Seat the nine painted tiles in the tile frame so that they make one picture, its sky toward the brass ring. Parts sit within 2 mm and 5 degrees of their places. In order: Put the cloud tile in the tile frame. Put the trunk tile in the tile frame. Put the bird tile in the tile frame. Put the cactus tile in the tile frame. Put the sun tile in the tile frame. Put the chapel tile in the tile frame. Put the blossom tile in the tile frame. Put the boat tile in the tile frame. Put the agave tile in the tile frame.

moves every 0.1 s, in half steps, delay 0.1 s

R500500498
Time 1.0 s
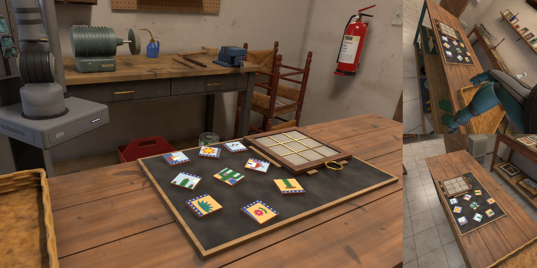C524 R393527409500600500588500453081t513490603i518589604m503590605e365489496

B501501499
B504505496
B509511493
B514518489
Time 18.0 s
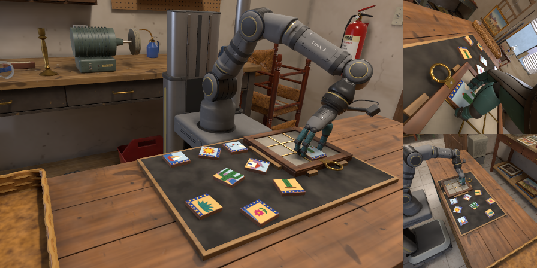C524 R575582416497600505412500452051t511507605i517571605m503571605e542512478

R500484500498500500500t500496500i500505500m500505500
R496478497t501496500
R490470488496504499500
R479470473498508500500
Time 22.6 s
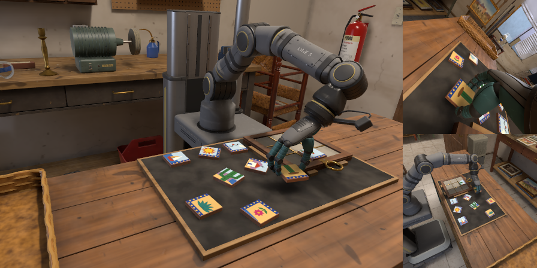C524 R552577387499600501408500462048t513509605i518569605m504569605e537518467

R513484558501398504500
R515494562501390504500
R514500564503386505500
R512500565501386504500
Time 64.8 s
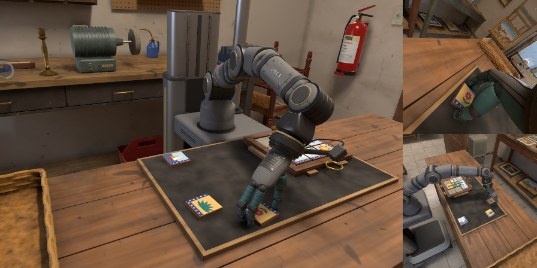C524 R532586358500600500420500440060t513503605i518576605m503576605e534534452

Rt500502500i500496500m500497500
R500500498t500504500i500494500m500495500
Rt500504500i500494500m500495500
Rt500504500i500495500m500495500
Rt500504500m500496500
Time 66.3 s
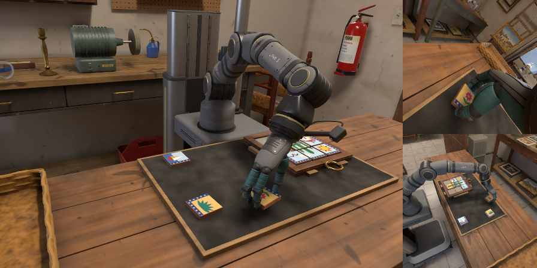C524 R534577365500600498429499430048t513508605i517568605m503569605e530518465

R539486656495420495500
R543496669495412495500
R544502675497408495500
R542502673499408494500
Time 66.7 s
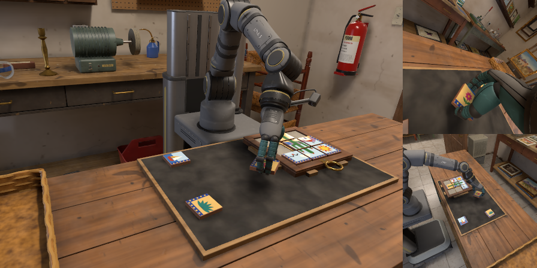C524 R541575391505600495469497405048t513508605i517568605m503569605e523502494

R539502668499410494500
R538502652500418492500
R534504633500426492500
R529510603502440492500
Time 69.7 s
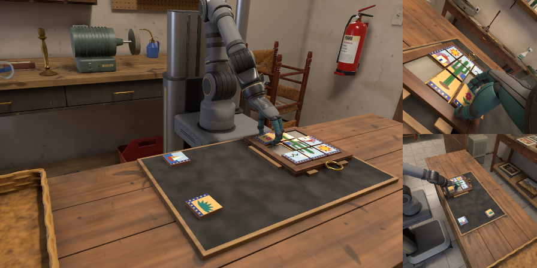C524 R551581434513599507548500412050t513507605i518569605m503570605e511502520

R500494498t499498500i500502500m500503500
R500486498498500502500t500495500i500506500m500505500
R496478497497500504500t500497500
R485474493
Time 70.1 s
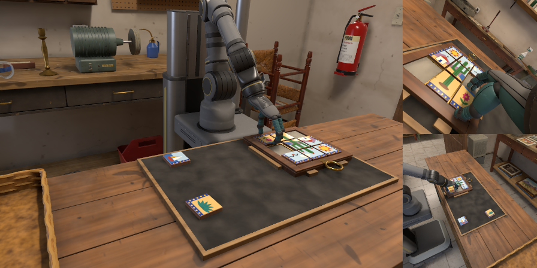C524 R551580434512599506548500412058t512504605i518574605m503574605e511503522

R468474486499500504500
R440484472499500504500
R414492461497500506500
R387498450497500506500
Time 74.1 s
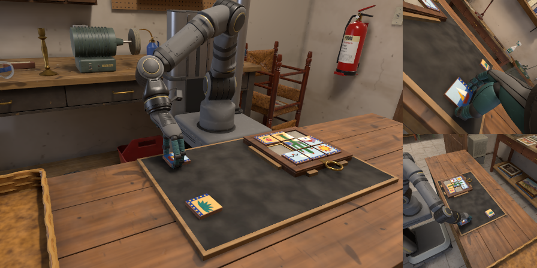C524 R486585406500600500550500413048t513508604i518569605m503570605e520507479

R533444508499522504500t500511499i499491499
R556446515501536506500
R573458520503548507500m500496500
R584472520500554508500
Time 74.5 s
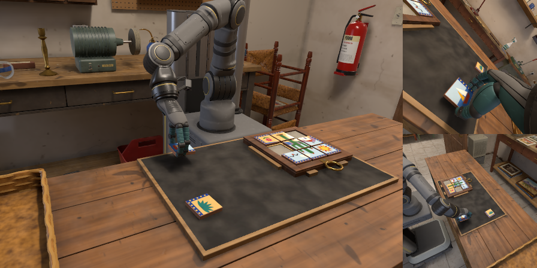C524 R492577408497600501537502407048t512508604i517568605m503569605e519502495

R590482519498558508500
R592488518498558510500
R594492518498560510500
R600496521502566511500
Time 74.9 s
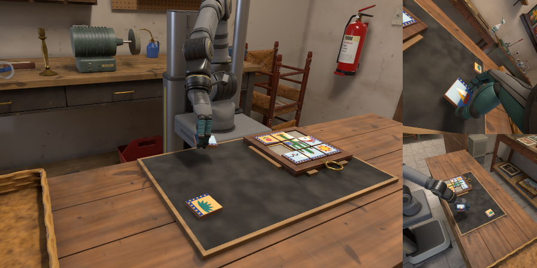C524 R507574412493600503504503400048t512508604i517568605m503569605e514501511

R608498523504574511500
R619500525504582511500
R633498528506590513500
R639500531506594511500
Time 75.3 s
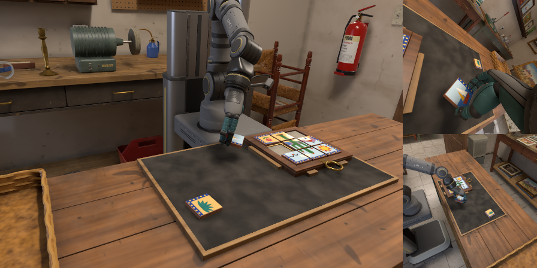C524 R526574416489599509462505408048t512508604i517568605m503569605e520501507

R633502530508588510500
R615508526509576508500
R590514521509560504500
R564516516507544503500
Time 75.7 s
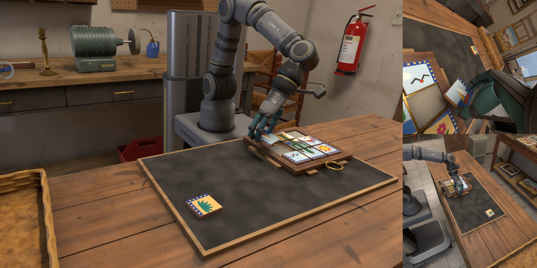C524 R547574421490598519422504437048t512508604i517568605m503569605e530503492

R541514510506530501500
R524510505504518501500
hold
R504502501
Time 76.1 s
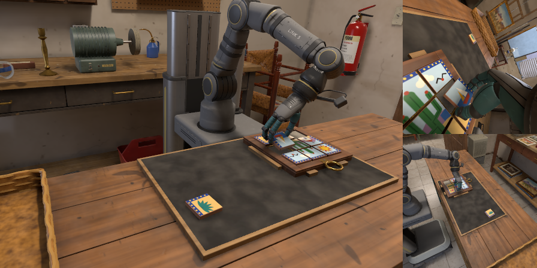C524 R555577423493597523412505452048t512508604i517568605m503569605e534506487

hold
hold
hold
R500508500494502497500
R500516500493502495500
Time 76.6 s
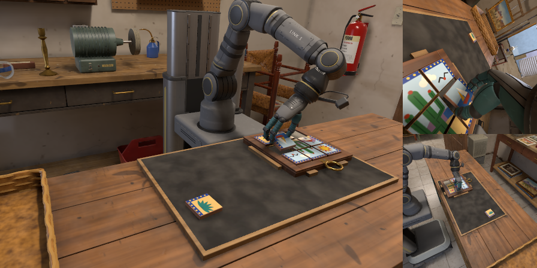C524 R555577423493597523412505453048t512508604i517568605m503569605e534506487

R500520500493502495500
R498518500
R496510497498500500500
R495506495
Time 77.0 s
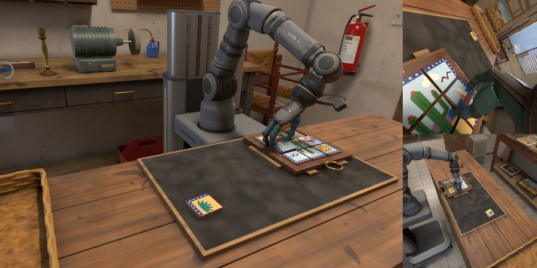C524 R555580423496598520412506453048t512508604i517568605m503569605e534506487

R497502495497500504500
R501502496497500507500
R503500496
R503500494
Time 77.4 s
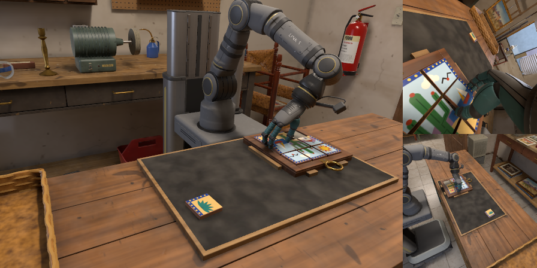C524 R555581423493598518412502453048t512508604i517568605m503569605e535506486

hold
hold
hold
R501500496502500500500t501506500i500496500m500498500
Rt501500500i501500500m500499500
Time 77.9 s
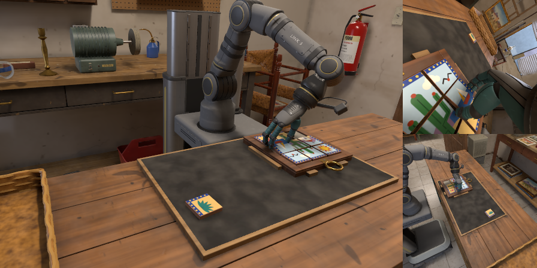C524 R555581423492598518412501453048t511508604i517568605m503569605e535506486

R501500496504500501500t500499500i500501500m500501500
Rt500499500i500502500m500502500
R500498498t500498500i500502500m500503500
R500494500t500497500i500503500m500503500
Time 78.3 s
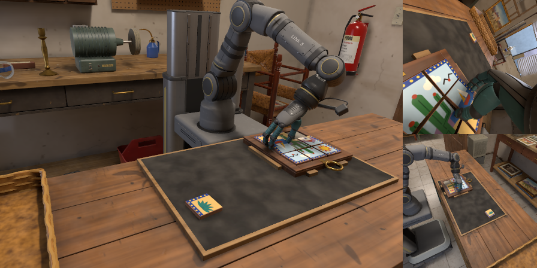C524 R555581422492598520412502453052t511506604i517570605m503571605e535507485

R500486500498500500500t501496500i500506500m500505500
R496478497496498499500i500505500
R488476488494490499500t501499500
R475478473494476497500t501500500
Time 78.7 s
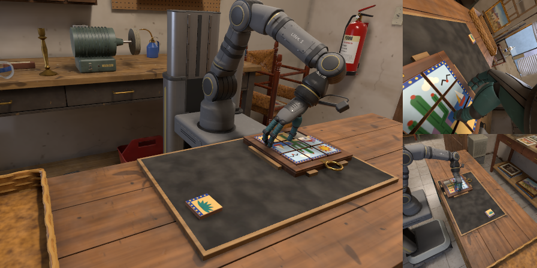C524 R555578422492598518412501452060t512503604i517576605m503575605e535506487

R455486447494456497500
R435492422493436495500
R417498401493416493500
R403500388494402491500
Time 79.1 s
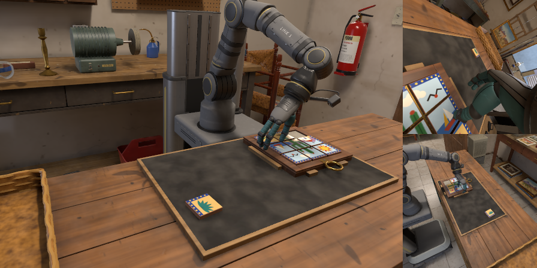C524 R546576410490599512433502426060t512503604i517576605m503576605e529504490

R400500383494398489500
R400500385492400488500
R403498388492406488500e449512458
R405498390494410491500e427524433
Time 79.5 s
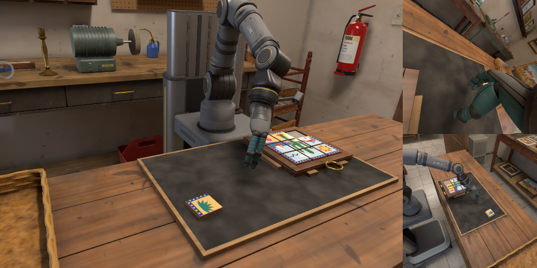C524 R530577391492600505485504401060t512503604i517576605m503576605e523504488

R407498392494414489500e402540416
R412500396496418487500
R420504405496424487500
R435512422498438489500
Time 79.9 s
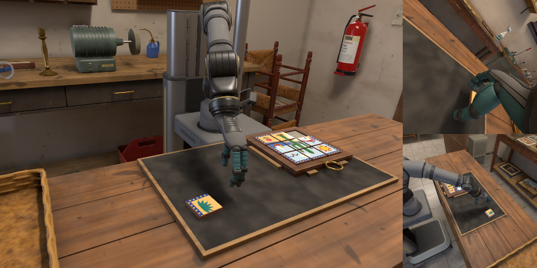C524 R515577373496600501533502406060t512503604i517576605m503576605e506512473

R452518444498452491500
R468518463499468494500
R480516478499480496500
R490510488
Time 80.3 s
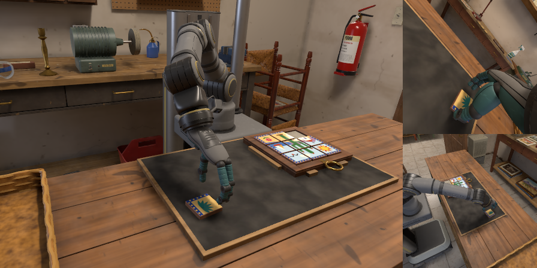C524 R508580366500600500554500416060t512503604i517576605m503576605e498524463

hold
R498502498
R500500498500500500500
hold
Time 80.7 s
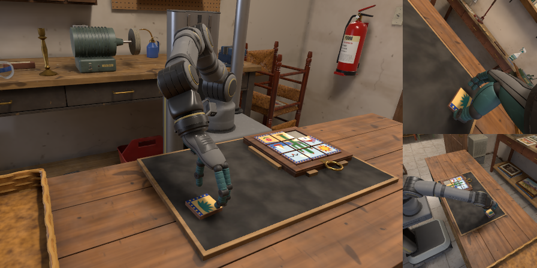C524 R508581365500600500555500417060t512503604i517576605m503576605e497525463

hold
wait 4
R502498502
hold
hold
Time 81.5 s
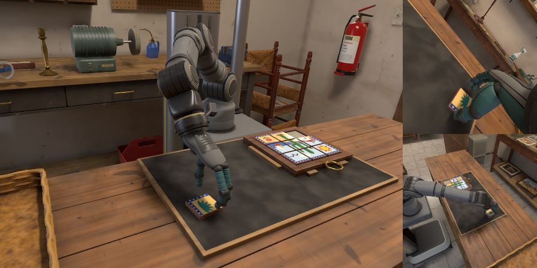C524 R508580365500600500556500417060t512503604i517576605m503576605e497525463

R500500500
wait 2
R500508498
R500518498
R498526498
R498528500
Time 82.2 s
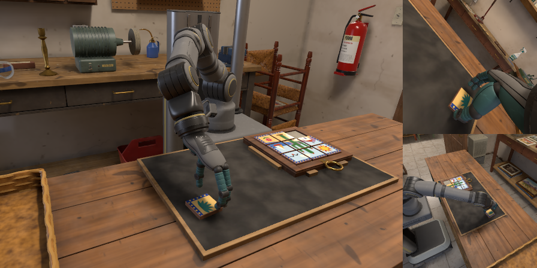C524 R508582365500600500556500417060t512503604i517576605m503576605e497526462

R498522500
R500516500
R500510498
hold
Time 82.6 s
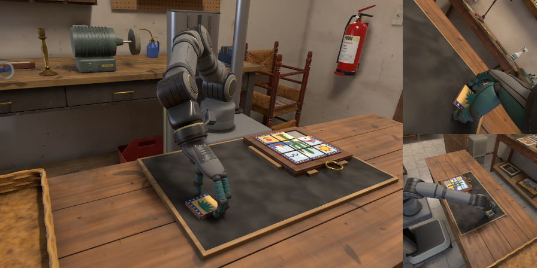C524 R507586365500600500556500417060t512503604i517576605m503576605e496526462

hold
R500500500m501501500
R500500500502498500500
hold
hold
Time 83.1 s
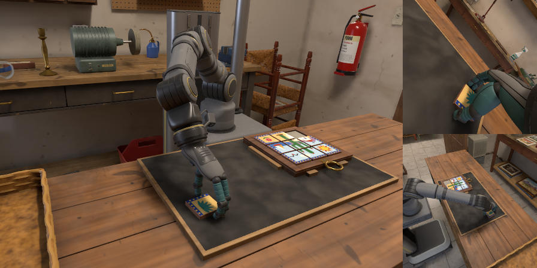C524 R507586365500600500556500417060t512503604i517576605m504576605e496527461

hold
R502500500t500502500i500498500m500499500
Rt500506500i500494500m500495500
hold
R502500502t500505500i500494500m500495500
Rt500504500m500495500
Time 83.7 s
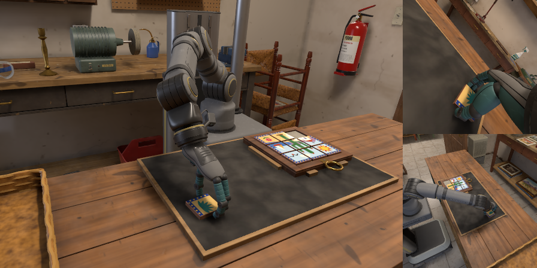C524 R508586365500600500556500417051t512508604i517570605m503573605e496527461

Rt500501500i500499500m500499500
Rt501505500i500496500
R500498500t501510500i500494500m500499500
R500488498t501512500i500492500m500498500
R500474500500502500500
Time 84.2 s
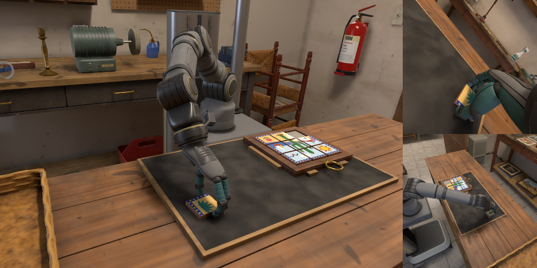C524 R508586365500600501556500417048t513510605i517570605m503571605e496526462

R510456510500508500500t501511499i500490500m500496500
R523444527500518498500i500490499
R547442552501532496500
R567450576501546494500
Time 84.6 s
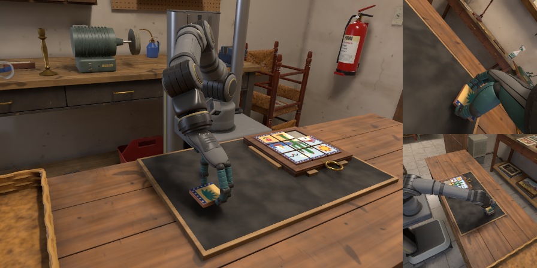C524 R511578369501600500548500413048t513509605i518569605m503570605e500519467

R587470600501560494500
R598486617502570492500
R602496624500574492500
R602500624500572490500
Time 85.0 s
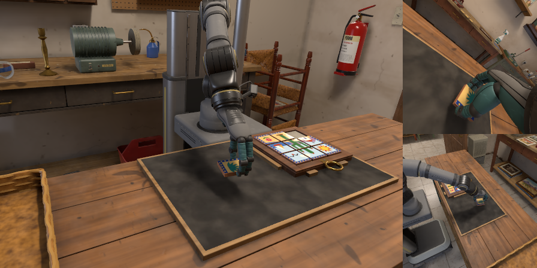C524 R527574387505600499512499401048t513509605i518569605m503570605e515504487

R601500621498570489500
R601500619498570491500
R601500619497572493500
R605500620497576493500
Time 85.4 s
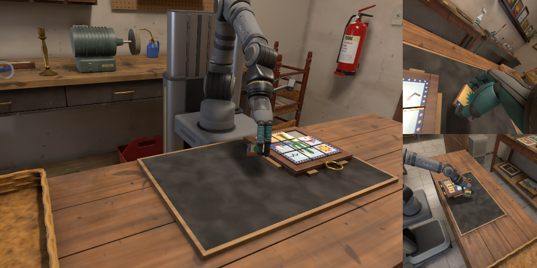C524 R544574408510599494471498404048t513509605i518569605m503570605e524501506

R607498622495578495500e527504552
R610498625493578497500
R603500620493574497500
R595504608494566497500
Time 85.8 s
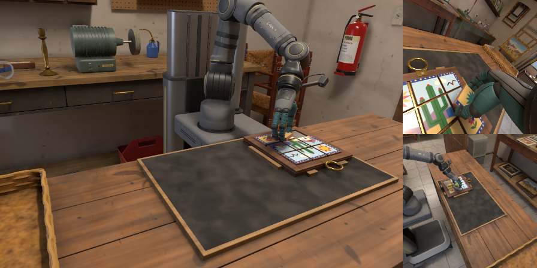C524 R563574428509599485432496427048t513509605i518569605m503570605e528501513

R577508588496554497500
R560510569496542499500
R542510547498530500500
R527510530500518500500
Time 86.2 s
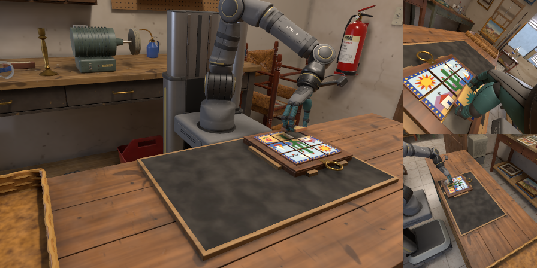C524 R574576442506598480414494449048t513509605i518569605m503570605e528502499

R515508515500510500500
R509504508
hold
R502500500502502498500
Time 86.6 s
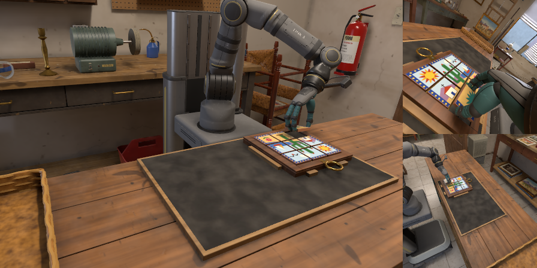C524 R576577444505598479412494452048t513509605i518569605m503570605e528503495

hold
hold
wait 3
R496500497
hold
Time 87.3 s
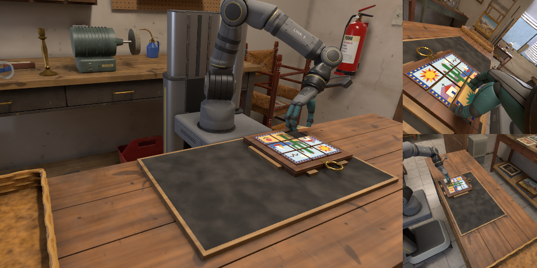C524 R576577444505598480412495453048t513509605i518569605m503570605e528503495

hold
hold
R500500500
R498506502502498502500
R497510504
